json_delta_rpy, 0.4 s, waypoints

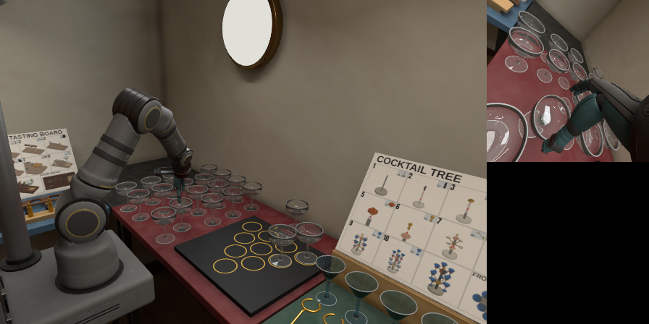R 448 255 955, 0 0 -100, 53 85 0, 81, tips 13 -17 100, 18 95 101, 3 96 102. Base. Camera -96 -742 1447, 62 73 -31, 77 -64 2

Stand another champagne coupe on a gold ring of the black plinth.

{"arm": {"position": {"x": -1.0, "y": -2.7, "z": -25.8}, "rotation": {"roll": -0.1, "pitch": 0.2, "yaw": -0.1}, "thumb": {"thumb_x": 0.0, "thumb_y": 2.5, "thumb_z": 1.0}, "index": {"index_x": 0.0, "index_y": -1.0, "index_z": 0.5}, "middle": {"middle_x": 0.0, "middle_y": -1.5, "middle_z": 0.5}}}
